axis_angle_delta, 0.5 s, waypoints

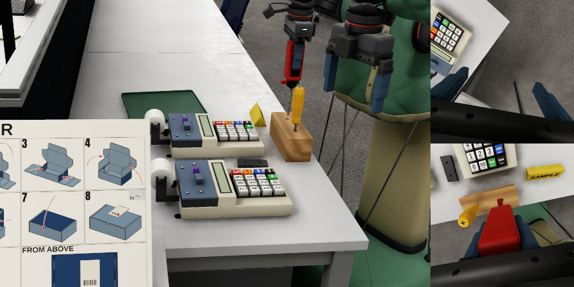R 432 -14 241, 0 -1 -100, -42 -91 0, 42. L 715 466 354, 0 0 -100, 0 100 0, 110. Base. Camera 1479 1145 711, -51 -74 -43, -84 55 5

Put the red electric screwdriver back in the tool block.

right position: 0.0 0.0 -3.8; gripper: 3.2
left position: 0.0 0.0 0.0
